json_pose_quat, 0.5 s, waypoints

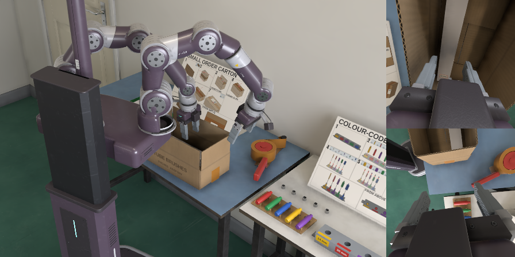R 276 -406 1032, 7 35 -93, 98 -20 -1, 94. L 357 -150 908, 9 -2 -100, -97 22 -9, 55. Base. Camera -1112 -998 2014, 73 42 -54, 50 -87 0
{"right": {"position": [0.276, -0.406, 1.032], "rotation": [0.118, -0.764, -0.619, -0.139], "gripper": 0.094}, "left": {"position": [0.357, -0.150, 0.908], "rotation": [0.030, -0.624, 0.780, -0.034], "gripper": 0.055}, "base": [0.000, 0.000, 0.000]}

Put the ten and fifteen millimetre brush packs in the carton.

{"right": {"rotation": [0.117, -0.764, -0.619, -0.139]}, "left": {"position": [0.379, -0.067, 0.984], "rotation": [0.001, -0.742, 0.670, 0.001]}, "base": [0.000, 0.000, 0.001]}
